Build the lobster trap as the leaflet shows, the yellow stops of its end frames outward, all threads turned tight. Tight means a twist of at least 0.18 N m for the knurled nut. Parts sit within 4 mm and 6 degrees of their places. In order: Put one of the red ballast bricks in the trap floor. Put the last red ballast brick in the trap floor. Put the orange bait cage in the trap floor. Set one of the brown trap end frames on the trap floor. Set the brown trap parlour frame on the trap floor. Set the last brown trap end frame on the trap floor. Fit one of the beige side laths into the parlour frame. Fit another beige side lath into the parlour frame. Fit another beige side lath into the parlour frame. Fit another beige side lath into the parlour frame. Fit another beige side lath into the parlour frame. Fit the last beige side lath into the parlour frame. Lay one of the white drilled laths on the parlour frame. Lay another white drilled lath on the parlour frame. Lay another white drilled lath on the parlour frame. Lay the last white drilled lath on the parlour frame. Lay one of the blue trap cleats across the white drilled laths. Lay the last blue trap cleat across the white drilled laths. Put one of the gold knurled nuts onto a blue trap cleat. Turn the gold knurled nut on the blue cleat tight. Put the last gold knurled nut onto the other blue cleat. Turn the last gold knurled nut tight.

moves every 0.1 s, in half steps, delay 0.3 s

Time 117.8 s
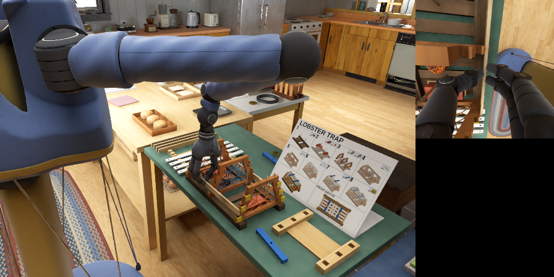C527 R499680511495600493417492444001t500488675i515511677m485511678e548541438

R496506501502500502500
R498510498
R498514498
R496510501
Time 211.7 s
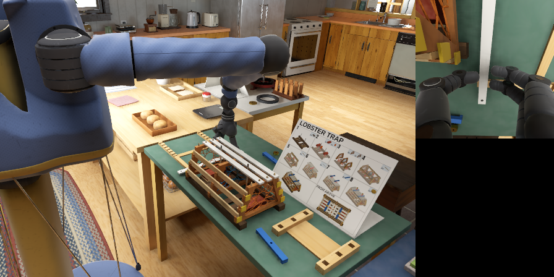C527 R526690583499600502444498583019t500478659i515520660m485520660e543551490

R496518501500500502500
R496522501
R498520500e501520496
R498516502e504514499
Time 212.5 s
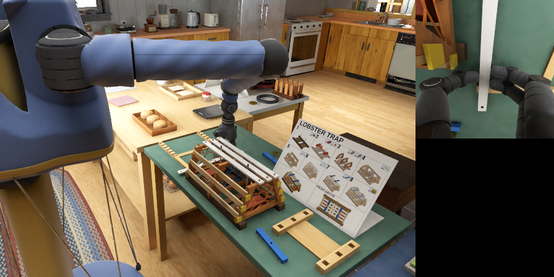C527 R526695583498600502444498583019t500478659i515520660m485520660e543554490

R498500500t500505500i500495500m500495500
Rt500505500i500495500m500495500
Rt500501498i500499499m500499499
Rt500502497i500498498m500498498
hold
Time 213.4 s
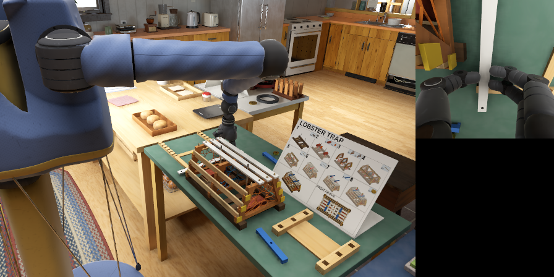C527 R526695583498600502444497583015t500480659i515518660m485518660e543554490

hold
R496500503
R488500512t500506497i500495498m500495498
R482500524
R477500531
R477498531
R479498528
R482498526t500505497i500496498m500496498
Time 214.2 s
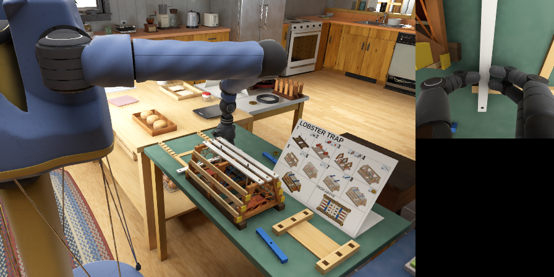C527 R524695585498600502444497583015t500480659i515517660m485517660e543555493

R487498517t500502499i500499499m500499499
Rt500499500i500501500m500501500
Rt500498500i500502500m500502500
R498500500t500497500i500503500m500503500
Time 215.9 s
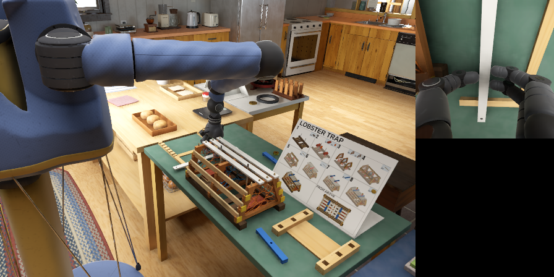C527 R510695585498600502444497583020t500478659i515521660m485521660e541556496

hold
Rt500505500i500495500m500495500
Rt500501499i500499499m500499499
Rt500503497i500497498m500498498
hold
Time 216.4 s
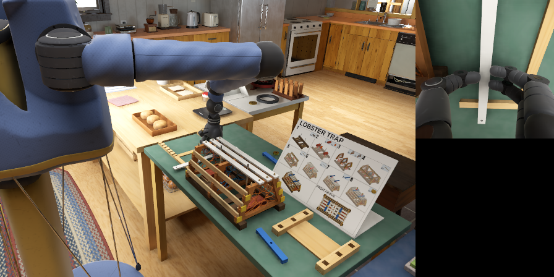C527 R509695585498600502444497583015t500481659i515518660m485518660e541557496

Rt500504498m500497499
Ri500496499m500496499
hold
Rt500506497i500495498m500496498
hold
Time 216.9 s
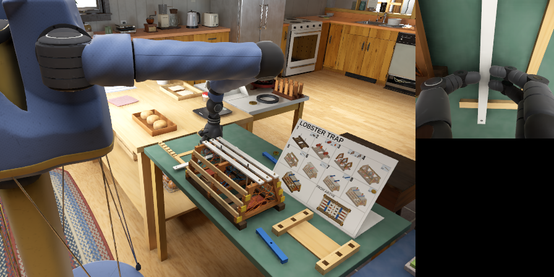C527 R509695585498600502444497583015t500481659i515518660m485518660e541557496

R496492501
R496476501t500507496i500494497m500495497
R498456502
R498440502e509464482
R498430500
R496426499
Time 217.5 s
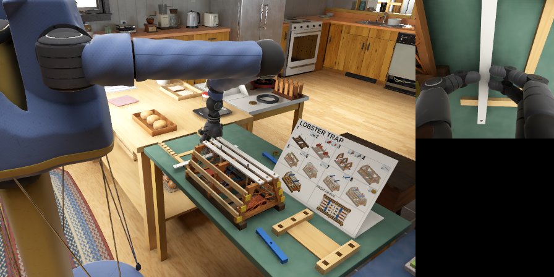C527 R509692585498600502444497583014t500481659i515518660m485518660e542555495

R497420496e506452475
R496408491e506440466
R500396478500492500500e506432454
R499390460498474500500
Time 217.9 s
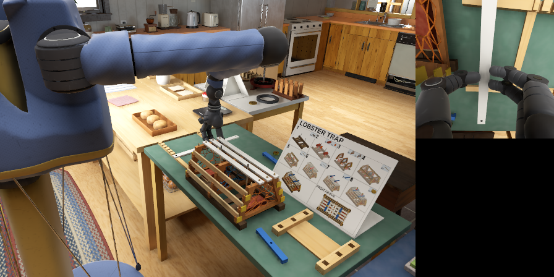C527 R509677584498600502444497583015t500481659i515518660m485518660e542546493

R502396443498458500500
R502412433498448500500
R501438425498442500500e505446414
R501468416498436500500e506462410
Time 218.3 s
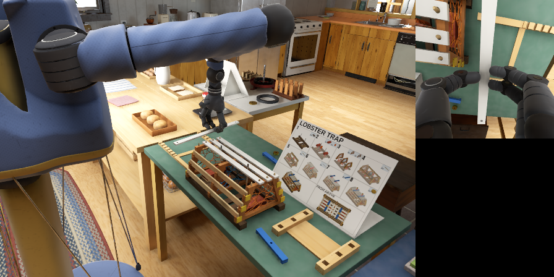C527 R510655578499600502434498575015t500481659i515518660m485518660e543529486

R503486412498432500500e507478405
R504492410498432500500e504484408
R502492410498432498500
R502492410498432498500
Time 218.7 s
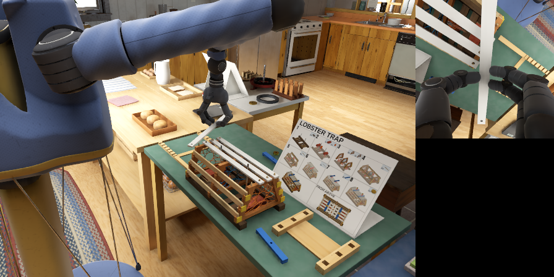C527 R510644563498600502411498546015t500481659i515518660m485518660e543516470

R500498409498432500500
R500502411498432500500e497500401
R502514410498436498500e497506401
R502528410498444498500e498524399
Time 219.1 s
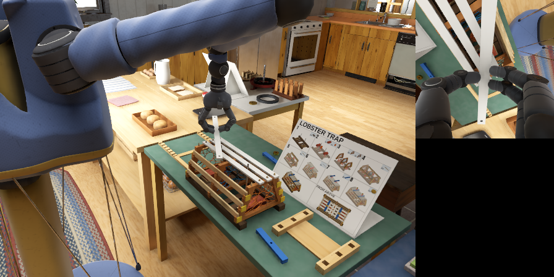C527 R512642541499600500400499491015t500481659i515518660m485518660e543511453

R501538416498460500500e499534401
R500538433e498536419
R499526460
R497512484
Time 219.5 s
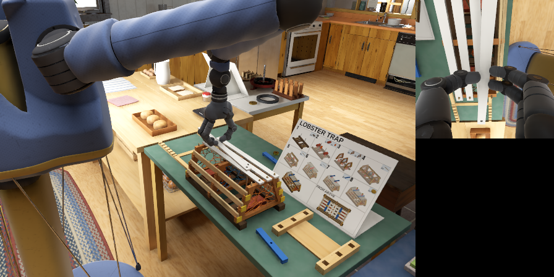C527 R513645524500600500412500452014t500481659i515518660m485518660e542510435

R498502500500500498500
hold
hold
hold
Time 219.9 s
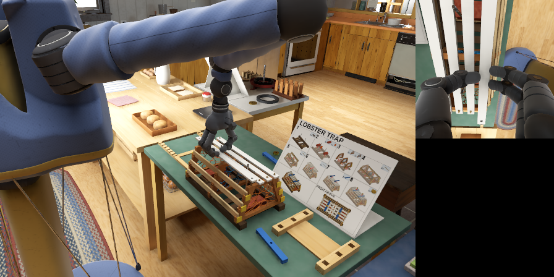C527 R513651514499600500416499446014t500481659i515518660m485518660e542514426

R494508501498500500500
R492516503496498499500
R492518503
R494512503
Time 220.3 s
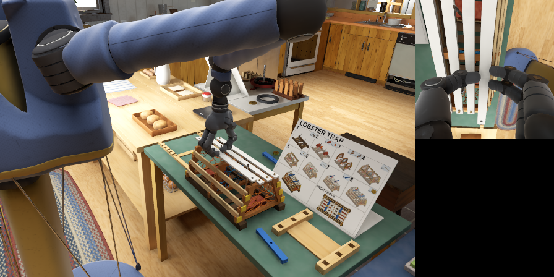C527 R513652514500600500416500445014t500481659i515518660m485518660e542514426

R496506501
R496506501
R496508503502500498500
R496510503503500495500
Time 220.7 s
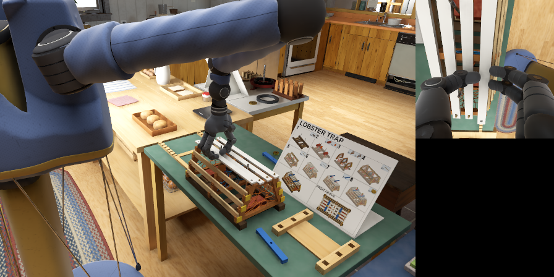C527 R513655514500600498417499445014t500481659i515518660m485518660e543516429

R496512503505500493500
R496514501506500491500
hold
hold
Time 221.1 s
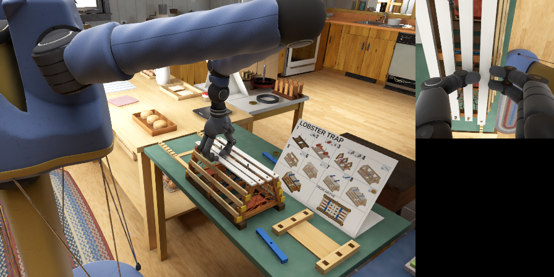C527 R513657514502600499417502445014t500481659i515518660m485518660e543518429

hold
Rt500508496m500496499
hold
hold
R496500503
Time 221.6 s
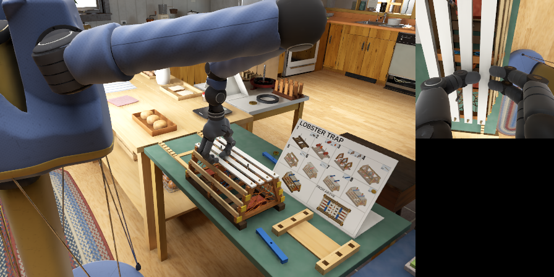C527 R513658514506600502417506445014t500480659i515517660m485517660e544519428

hold
R495500505
hold
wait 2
Rt500504498i500497499m500498499
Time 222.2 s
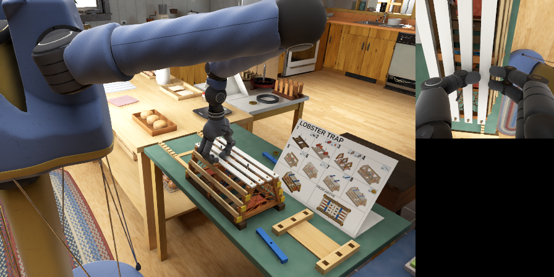C527 R513658514506600502417506445014t500481659i515518660m485518660e544519429

Rt500501500i500499500m500499500
Rt500498500i500502500m500502500
Rt500497500i500503500m500503500
Ri500503500
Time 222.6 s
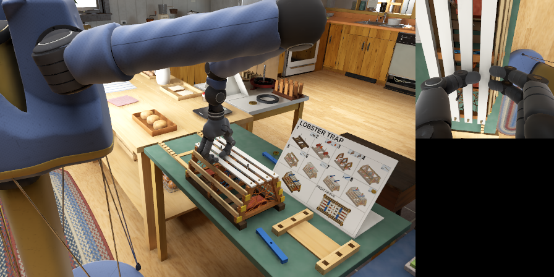C527 R513658514506600502417506445014t500481659i515518660m485518660e544519429

hold
Rt500498500
hold
hold
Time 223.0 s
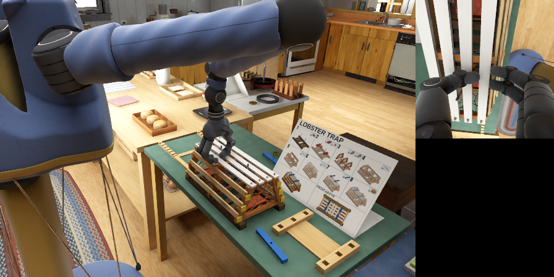C527 R512658514506600502417506445019t500479659i515520660m485520660e544520429

hold
R501480496t500498501i500501500e492492465
R507462484
R526462453500504500500t500499500
R546474419498506502500t500501500
R559480398499506504500t500501499e454510344
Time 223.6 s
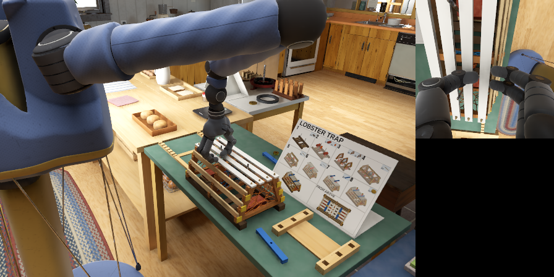C527 R513656513506600502417506445022t500477659i515521660m485520660e543518428

R564482391497506505500e447508349
R564490391497508505500e444520358
R562498393497508505500e444532368
R564504393496508503500e444536382
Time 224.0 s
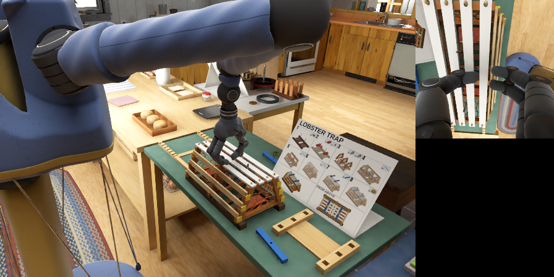C527 R524650496504600502415504448022t500477659i515521660m485520660e537515405

R562514393496508503500e447538398
R558538402496506503500e460546422
R552564414498506502500e472552446
R544588427498504500500e486556466
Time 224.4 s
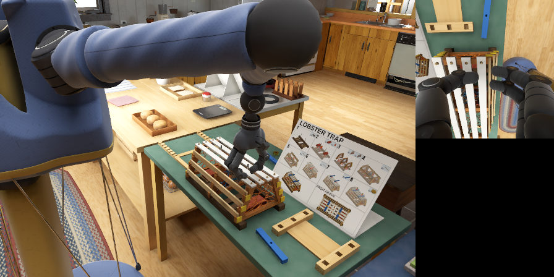C527 R536650475500600500412501452021t500477658i515521660m485520660e525518379

R535602435498504500500e497558482
R534606441
R533602443498502498500
R524584453e500566490
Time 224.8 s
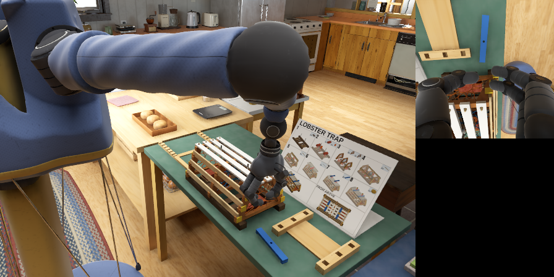C527 R549665454497600500410497456021t500477658i515521660m485520660e518527366

R516560467e493566481
R507532482e494548487
hold
hold
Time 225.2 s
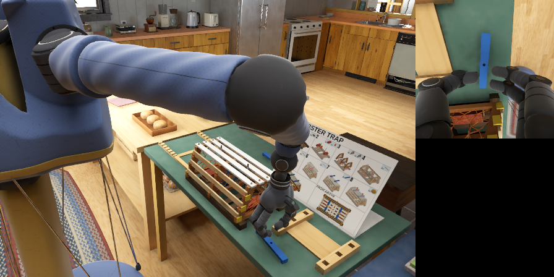C527 R555685443496600499410496457021t500477658i515521660m485520660e518538363

hold
hold
hold
hold
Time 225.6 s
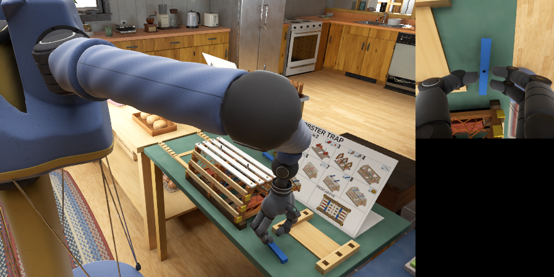C527 R556687441497600499410497457021t500477658i515521660m485520660e516543361

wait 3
R498498500
hold
hold
R496498503
R495508505
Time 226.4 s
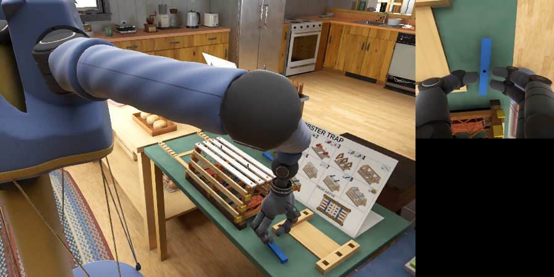C527 R556687441497600499410497457021t500477658i515521660m485520660e516543361

R493528505
R493540505
R493540505
R494526503
hold
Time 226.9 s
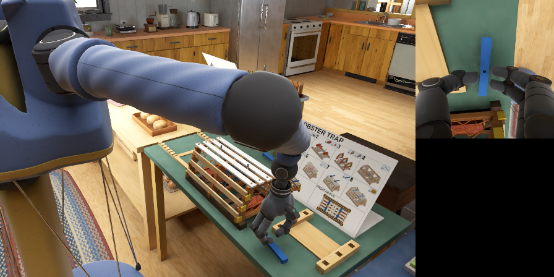C527 R556690442497600499410497457021t500477658i515521660m485520660e517544362

Re482552479
hold
Rt500504500i500495499m500496500e484552480
R498500502t500505500m500495500
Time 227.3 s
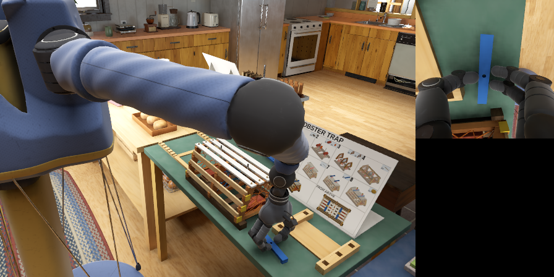C527 R555696442497600499410497457021t500477658i515521660m485520660e518547363

Ri500495500m500495500e484552480
Rt500499500i500495500m500499500e484552480
Rt500501499i500499499m500498499e484552480
Rt500502498i500499498m500498498e485552482
